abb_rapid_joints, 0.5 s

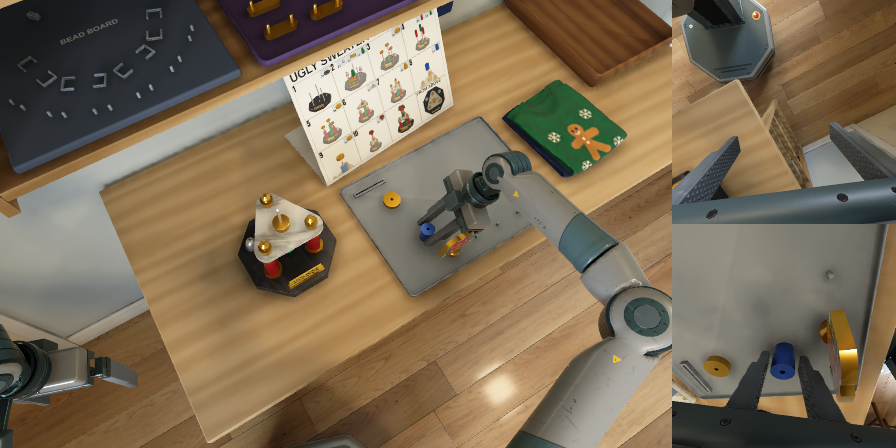R joints 116 55 -123 81 -48 73 104, 647 -371 31, 0 45 -89, -100 -1 -1, 42. L joints 151 54 -116 119 -48 97 -120, 405 297 241, 0 0 -100, 0 100 0, 128. Torso joints 487. Base. Camera 238 -85 1054, 42 -7 -91, -19 -98 -1
T_ROB_R: MoveAbsJ [115.8,55.1,-122.6,80.8,-47.7,73.5,103.8], vmax, fine, tool0;
T_ROB_R: g_MoveTo 42.0;
T_ROB_L: MoveAbsJ [151.4,54.4,-115.6,119.4,-48.4,97.4,-120.2], vmax, fine, tool0;
T_ROB_L: g_MoveTo 128.0;
Set_torso [487.1];
Set_base [0.0,0.0,0.0];

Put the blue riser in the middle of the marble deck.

T_ROB_R: MoveAbsJ [115.6,54.9,-122.5,80.4,-47.5,73.7,103.7], vmax, fine, tool0;
T_ROB_R: g_MoveTo 0.0;
